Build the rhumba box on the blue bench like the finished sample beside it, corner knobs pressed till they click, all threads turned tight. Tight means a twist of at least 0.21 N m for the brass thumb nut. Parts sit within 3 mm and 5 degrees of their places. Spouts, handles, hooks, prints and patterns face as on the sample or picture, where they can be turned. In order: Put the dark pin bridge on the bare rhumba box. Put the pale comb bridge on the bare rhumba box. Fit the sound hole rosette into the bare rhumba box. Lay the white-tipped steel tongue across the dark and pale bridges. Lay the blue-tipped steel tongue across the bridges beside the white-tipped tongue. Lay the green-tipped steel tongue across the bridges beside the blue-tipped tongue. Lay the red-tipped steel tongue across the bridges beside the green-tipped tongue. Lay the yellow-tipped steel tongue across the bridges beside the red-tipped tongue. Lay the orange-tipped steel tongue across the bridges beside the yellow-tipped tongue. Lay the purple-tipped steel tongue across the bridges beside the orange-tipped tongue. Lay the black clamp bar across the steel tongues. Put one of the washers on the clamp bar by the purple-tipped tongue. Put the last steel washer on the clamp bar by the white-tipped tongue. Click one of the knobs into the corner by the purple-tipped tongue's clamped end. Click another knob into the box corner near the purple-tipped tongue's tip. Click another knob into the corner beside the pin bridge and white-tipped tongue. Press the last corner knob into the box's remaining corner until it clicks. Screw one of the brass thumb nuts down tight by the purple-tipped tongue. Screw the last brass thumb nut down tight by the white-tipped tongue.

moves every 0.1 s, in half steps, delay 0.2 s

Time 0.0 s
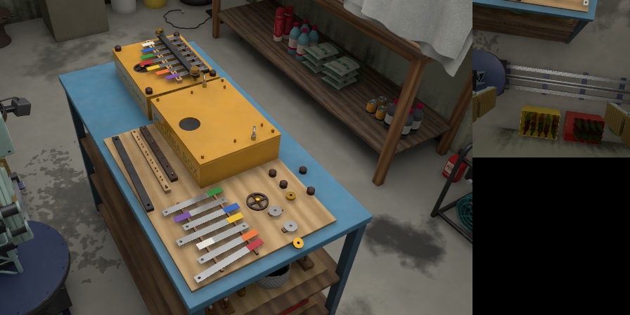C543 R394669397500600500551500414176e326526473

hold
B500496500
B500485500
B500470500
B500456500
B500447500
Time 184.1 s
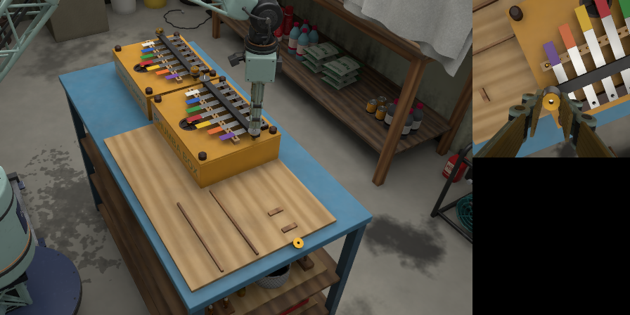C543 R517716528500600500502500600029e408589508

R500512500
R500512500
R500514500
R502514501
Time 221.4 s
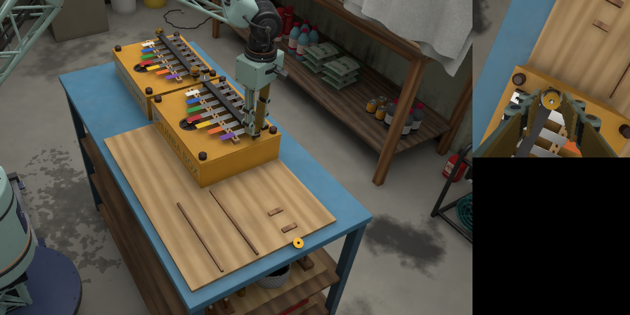C543 R517722528500600500441500420039e410591509

R500500500500416500500
R500500500500416500500
R500500500500416500500
R500500500500418500500
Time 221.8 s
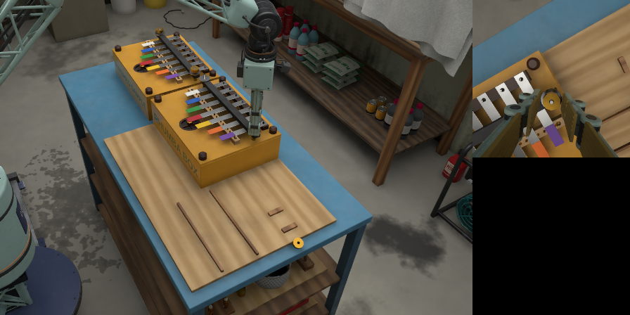C543 R517722528500600500497500400039e410591509

R500500500500418500500
R500500500500416500500
R500500500500416500500
R500500500500416500500
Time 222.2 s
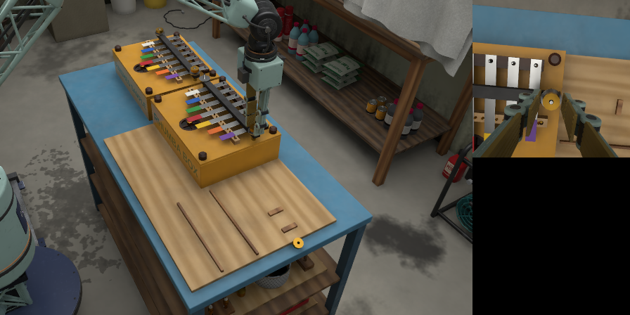C543 R517721528500600500547500412039e410591509

R500500500500416500500
R500500500500416500500
R500500500500418500500
R500500500500418500500
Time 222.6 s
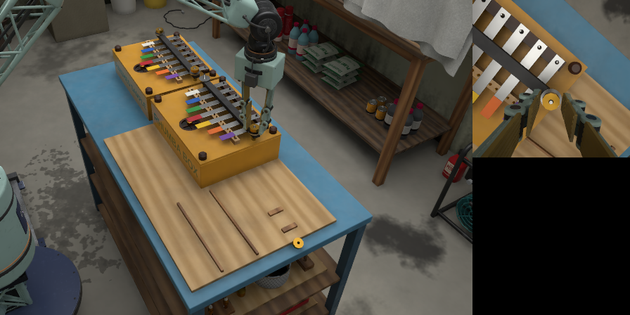C543 R517721528500600500592500461039e410591509

R500500500500416500500
R500500500500416500500
R500500500500418500500
R500500500500418500500
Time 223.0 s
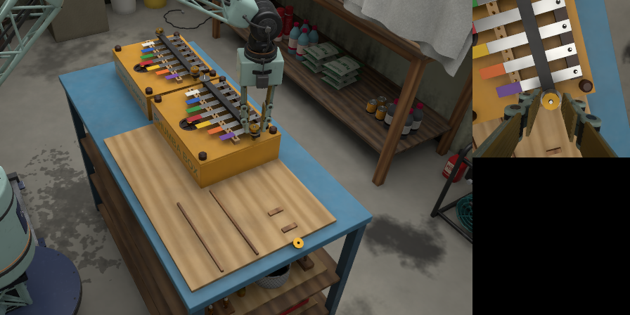C543 R517721528500600500598500520039e410591509

R500500500500416500500
R500500500500416500500
R500500500500416500500
R500500500500416500500
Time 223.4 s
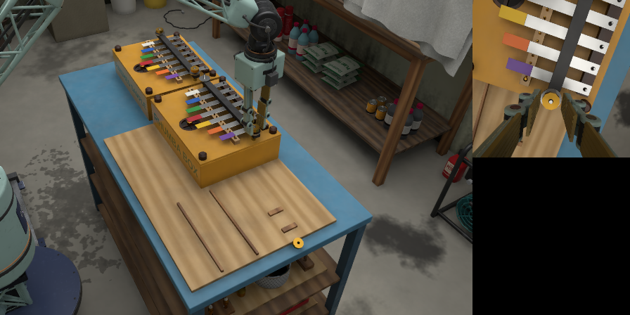C543 R517721528500600500570500572039e410591509

R500500500500418500500
R500500500500434500500
R500500500500452500500
R500500500500474500500
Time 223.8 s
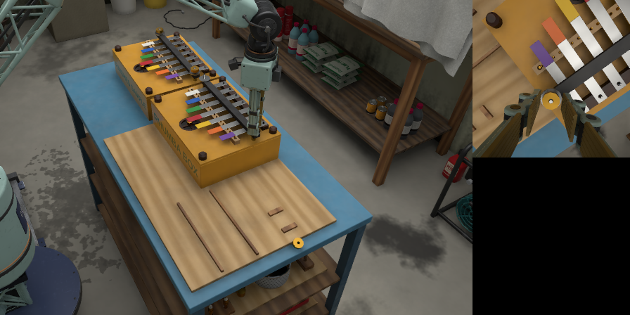C543 R517721528500600500518500598039e410591509

R500500500500490500500
hold
R500500500500500500484
hold
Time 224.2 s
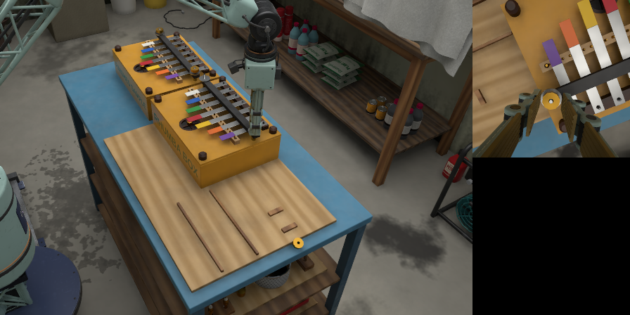C543 R517721528500600500501500600039e410591509

hold
hold
hold
hold
R500500500500502500493
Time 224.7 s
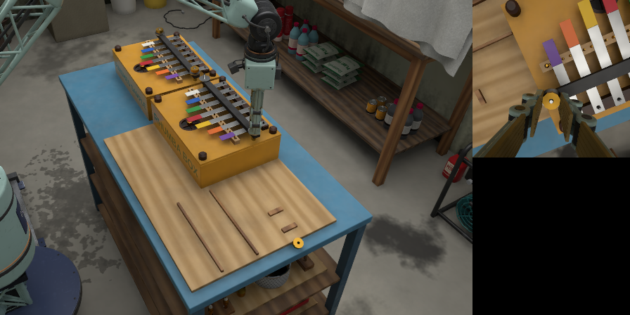C543 R517721528500600500501500600029e410591509

R500500500500514500500
R500502500500532500500
R500502500500556500504
R500502500500574500500
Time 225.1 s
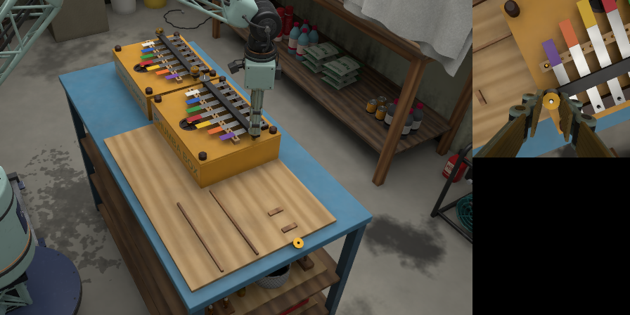C543 R517722528500600500505500600028e410591509

R498502501500584500500
R498502501500588500500
R499502502500588500500
R501502502500590500500
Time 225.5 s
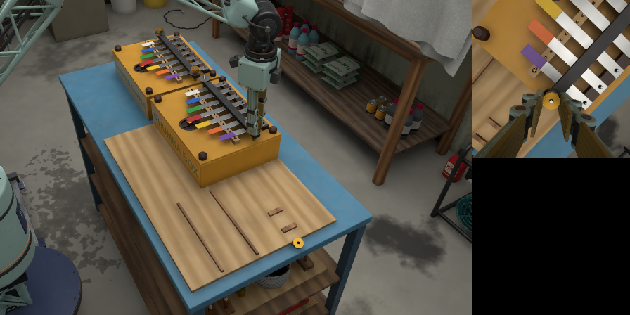C543 R517722528500600500550500587028e410591509

R501502502500592500500
R500502500502594499500
R500502500502594499490
R500502500500594500490
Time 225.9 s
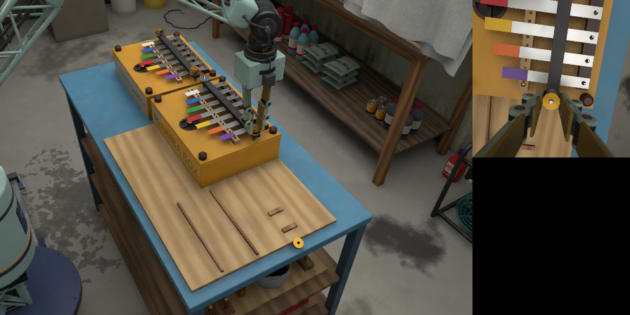C543 R517722528500600499586501550029e410591509

R500502500500592500490
R500500500500592500500
R500500500500592500500
R500500500500592500500
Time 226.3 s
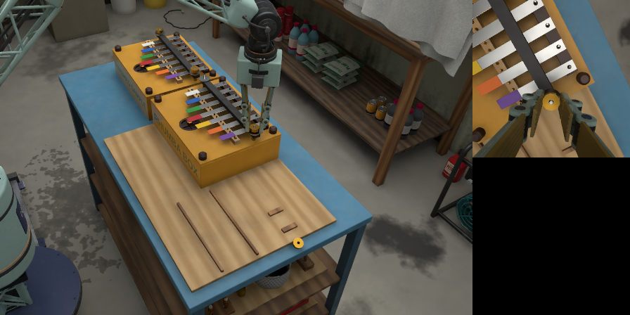C543 R517722528500600500598500481028e410591509

R500500500500594500490
R500500500500594500500
R500500500500594500500
R500500500500590500500
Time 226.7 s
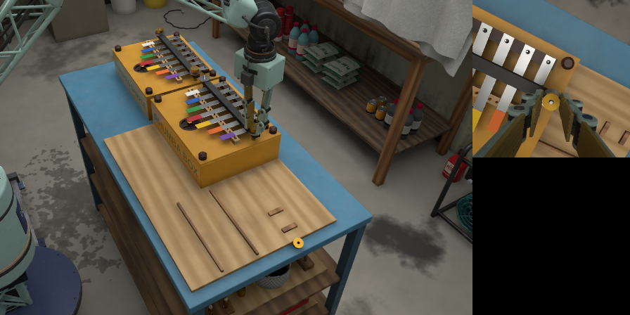C543 R517722528500600500570500428030e410591509

R500500500500590500500
R500500500500596500500
R498500501500596500500
R498500501500594500500
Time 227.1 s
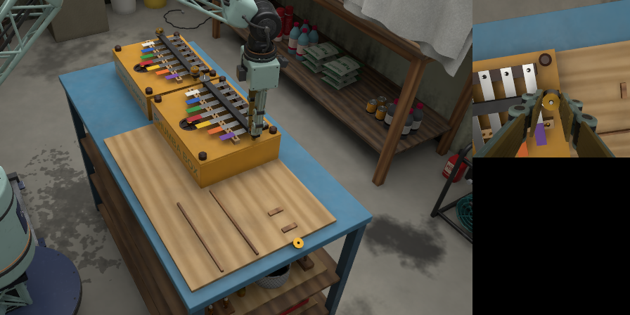C543 R517722528500600500516500401030e410591509

R500500500502592499500
R502500499502590499500
R500500500502592499500
R501500502500594500490
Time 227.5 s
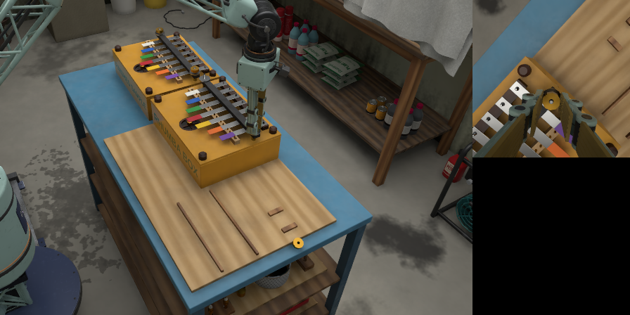C543 R517722528500600499453500412030e410591509

R501500502500594500490
R501500502500592500500
R500500500502588499500
R500500500502588499500
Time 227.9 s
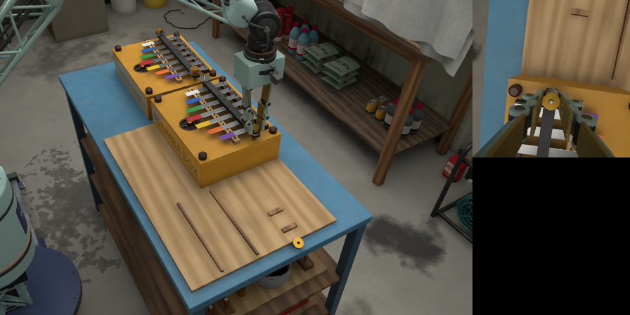C543 R517722528500600499410500457028e410591509

R502500499502576499490
R500500500500558500490
R500500500500534500500
hold
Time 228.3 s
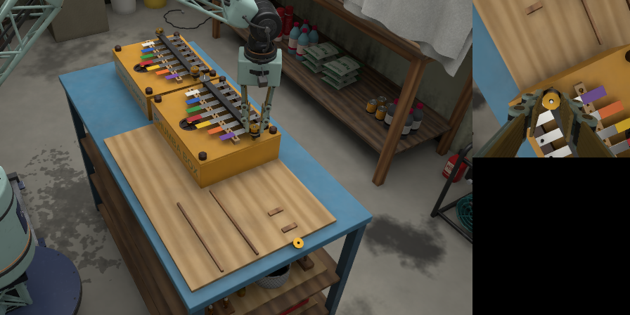C543 R517722528500600500401500511030e410591509

hold
R500500500500502500504
hold
hold
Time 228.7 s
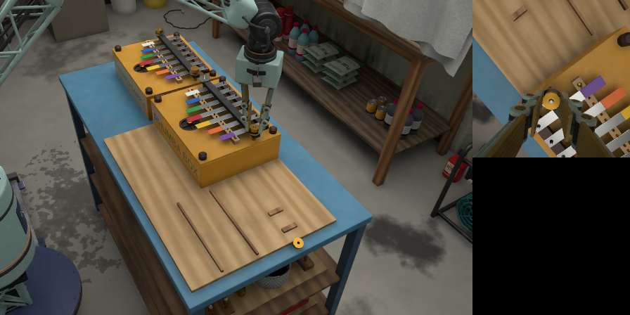C543 R517722528500600500403500525028e410591509

R500500500500514500500
R500500500500530500500
R500500500500554500500
R500500500500572500500
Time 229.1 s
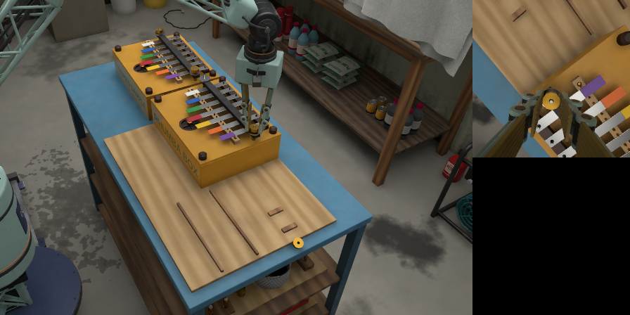C543 R517722528500600500404500529028e410591509

R500500500500586500500
R500500500500586500490
R500500500500570500490
R500500500500550500490
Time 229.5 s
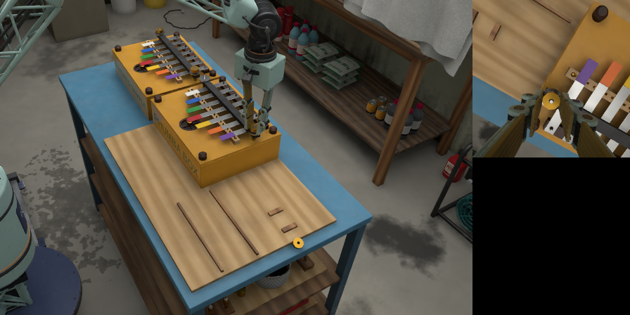C543 R517722528500600500425500566031e410591509

R500500500500528500500
hold
R500500500500502500504
hold
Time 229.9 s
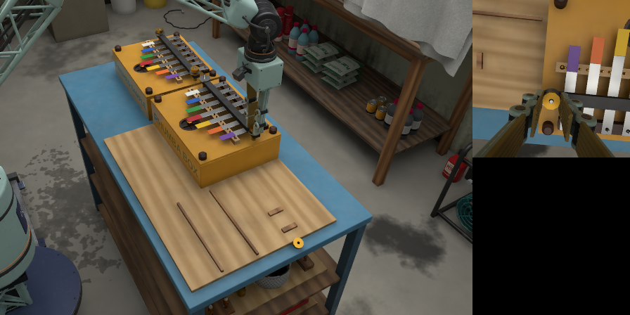C543 R517722528500600500454500589028e410591509

hold
hold
hold
R500500500500500500512
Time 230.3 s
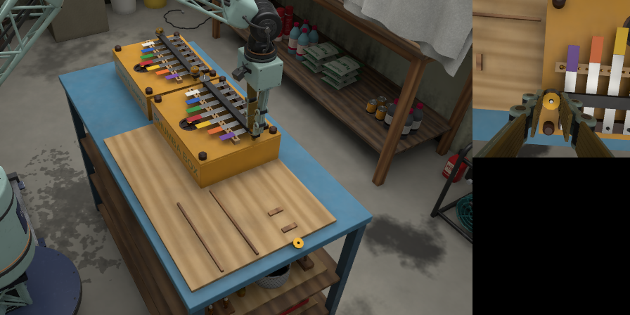C543 R517722528500600500454500589028e410591509

hold
hold
hold
R500492500
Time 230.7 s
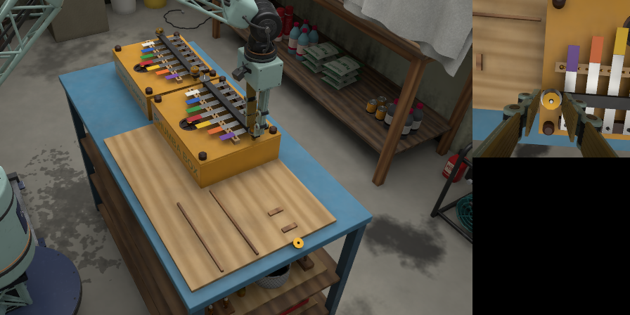C543 R517722528500600500454500589040e410591509

R500476500
R503460489500494500500
R510450472500484500500
R521460444500468500500
R533480415500452500500
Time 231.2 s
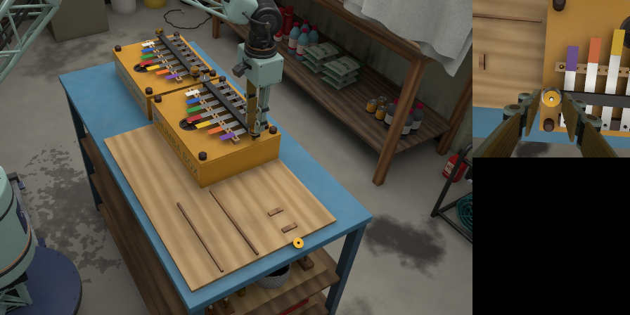C543 R517719528500600500454500589040e409590508

R541506394501440502500
R545524384500434500500
R544538382500434500505
R543544385499434498500
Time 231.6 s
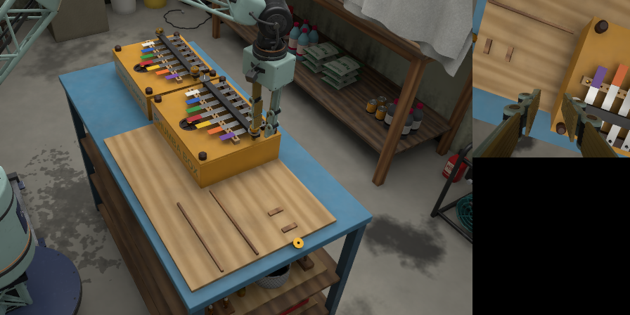C543 R523712512500600500428500570040e412591501

R545552386498436499500
R541554387497436497500
R542558389497438497500
R540560390497438497500
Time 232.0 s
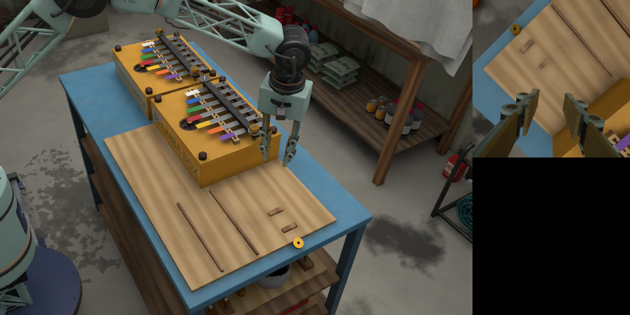C543 R532721489499600501404499529045e421600488

R540566396498440499500
R539568401497444497500
R536566410497450497500
R529560422497456497500
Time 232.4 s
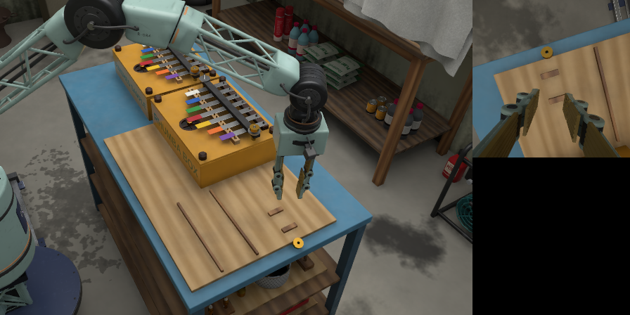C543 R541733466499600501401499485045e430611477

R523554439499464496500
R519548453499474496500
R512538469497484497500
R508528485498492499500
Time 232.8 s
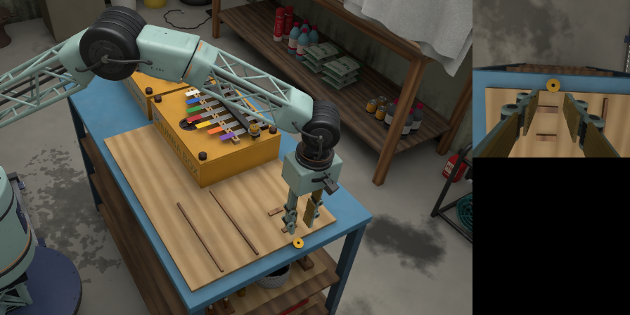C543 R547745450499600501411499454045e437623467

R503514495498496499500
R501508498
hold
hold
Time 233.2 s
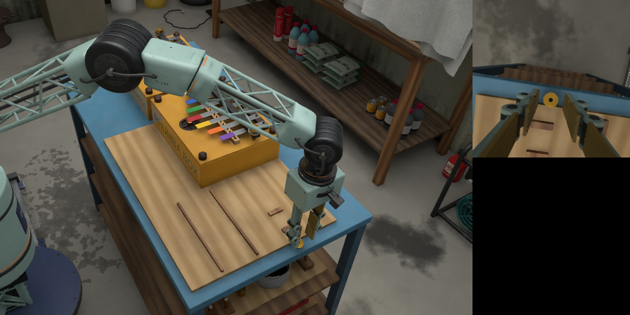C543 R549752446499600501415500447045e440628465

hold
R502510499
R503522497
R503534497
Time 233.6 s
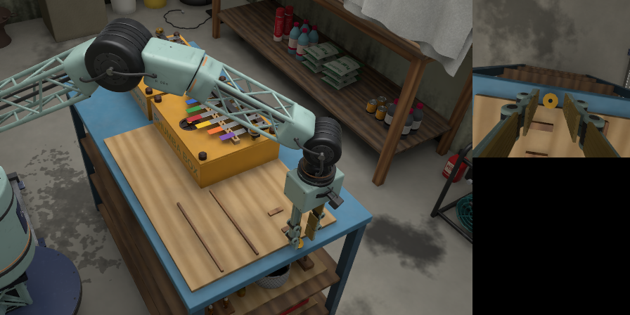C543 R549752446500600500415500447045e439627465

R501534498
R500528500
R500522500
hold
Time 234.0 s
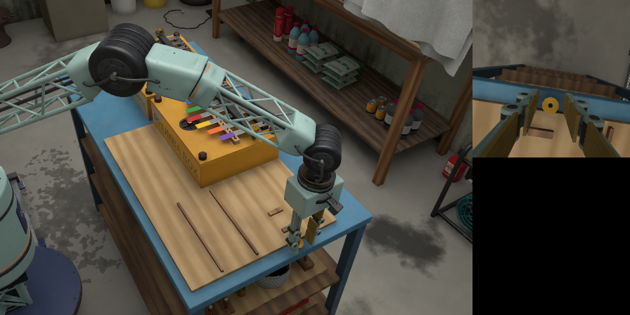C543 R549757445499600500415500447045e441630464

R500504500499500498477
hold
hold
hold
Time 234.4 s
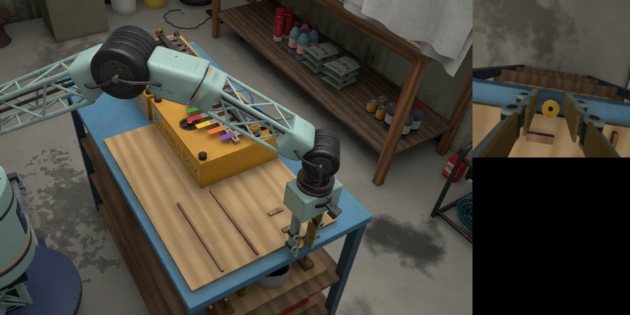C543 R549760445500600500415500447045e442631464

hold
hold
R500496500
R500484500500498500494
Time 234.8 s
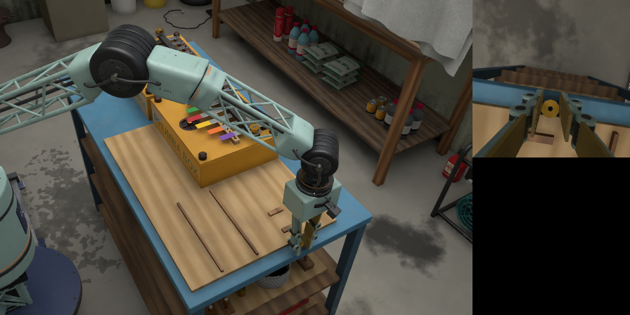C543 R549760445500600500415500447028e441630464

R499466502
R494442514500488500500
R486426529501476502500
R472416554501456502500
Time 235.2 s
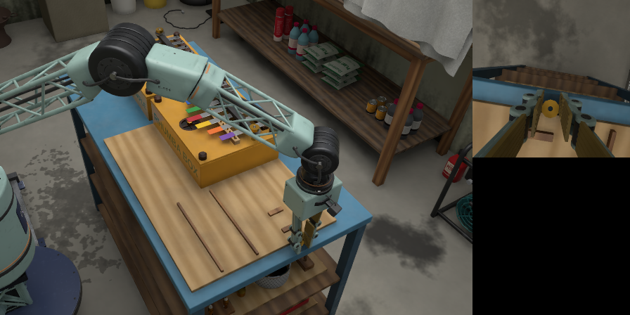C543 R549757445501600500416500446028e440629465

R464418574499438502500
R456422590499426502500
R453432595499420502500
R453442600501418504500
